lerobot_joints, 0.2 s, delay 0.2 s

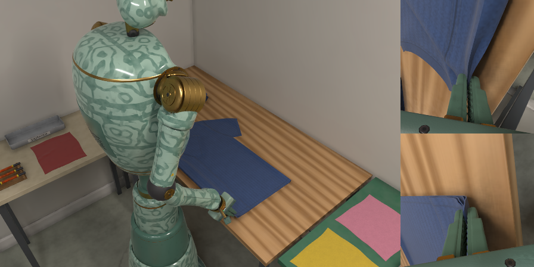R joints -25 2 -3 74 151 16 112, 232 -254 29, 58 -7 -81, -81 -2 -58, 4. L joints -25 6 1 71 -42 -18 146, 215 353 27, 56 27 -79, -81 -3 -58, 4. Torso joints 624. Base. Camera -428 -929 1245, 46 62 -64, 80 -60 -2
{"right_j1.pos": -24.9, "right_j2.pos": 1.6, "right_j3.pos": -2.9, "right_j4.pos": 73.6, "right_j5.pos": 150.5, "right_j6.pos": 16.4, "right_j7.pos": 111.9, "right_grip.pos": 3, "left_j1.pos": -25.2, "left_j2.pos": 6.2, "left_j3.pos": 1.4, "left_j4.pos": 70.7, "left_j5.pos": -41.8, "left_j6.pos": -18.4, "left_j7.pos": 146.3, "left_grip.pos": 4, "t1.pos": 623.7, "forward.pos": 0.0, "left.pos": 0.0, "turn_left.pos": 0.0}

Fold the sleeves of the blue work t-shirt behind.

{"right_j1.pos": -24.8, "right_j2.pos": 1.5, "right_j3.pos": -2.9, "right_j4.pos": 73.5, "right_j5.pos": 150.5, "right_j6.pos": 16.4, "right_j7.pos": 112.0, "right_grip.pos": 16, "left_j1.pos": -25.3, "left_j2.pos": 6.8, "left_j3.pos": 0.7, "left_j4.pos": 71.1, "left_j5.pos": -40.2, "left_j6.pos": -19.0, "left_j7.pos": 145.9, "left_grip.pos": 16, "t1.pos": 623.7, "forward.pos": 0.0, "left.pos": 0.0, "turn_left.pos": 0.0}
